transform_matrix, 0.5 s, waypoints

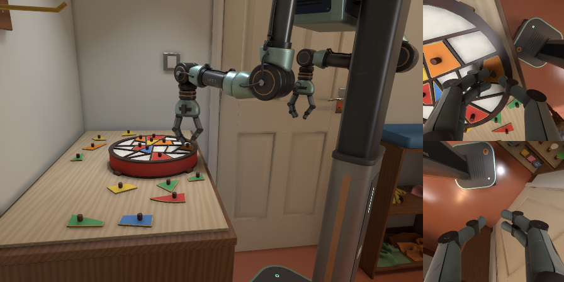R 181 -232 160, 0 0 -100, 100 -6 0, 25, tips 0 -22 146, 12 21 146, -12 21 146. L 400 232 94, 0 0 -100, -91 -41 0, 12, tips 0 17 145, 12 -15 146, -12 -11 145. Base. Camera -280 915 382, 61 -74 -29, -76 -65 3
right matrix: 0.056 0.998 0.003 0.181 0.998 -0.056 0.000 -0.232 0.001 0.003 -1.000 0.160; gripper: 0.025; thumb: 0.000 -0.022 0.146; index: 0.012 0.021 0.146; middle: -0.012 0.021 0.146
left matrix: 0.407 -0.914 -0.005 0.400 -0.914 -0.407 0.002 0.232 -0.003 0.004 -1.000 0.094; gripper: 0.012; thumb: 0.000 0.017 0.145; index: 0.012 -0.015 0.146; middle: -0.012 -0.011 0.145
base: 0.000 0.000 0.000

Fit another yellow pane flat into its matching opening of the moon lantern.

right matrix: 0.056 0.998 0.004 0.181 0.998 -0.056 -0.001 -0.232 0.000 0.004 -1.000 0.160; index: 0.012 0.021 0.147; middle: -0.012 0.021 0.147
left matrix: 0.380 -0.925 -0.007 0.392 -0.925 -0.380 0.001 0.324 -0.004 0.006 -1.000 0.119; gripper: 0.024; thumb: 0.000 0.021 0.145; index: 0.012 -0.021 0.147; middle: -0.012 -0.020 0.146
